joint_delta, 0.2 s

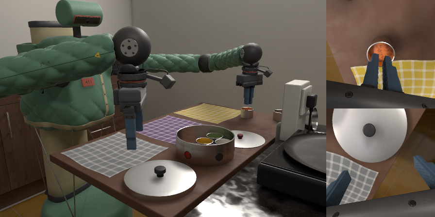R joints 94 63 -81 95 93 -102 3, 789 -471 913, 0 0 -100, 50 -87 0, 110. L joints 87 42 -77 91 88 -100 19, 860 230 853, 0 0 -100, -50 -87 0, 9. Torso joints 441. Base. Camera 1189 -958 1146, -53 81 -26, 84 54 -2

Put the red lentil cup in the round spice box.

L498501499501498501500501 B500500500
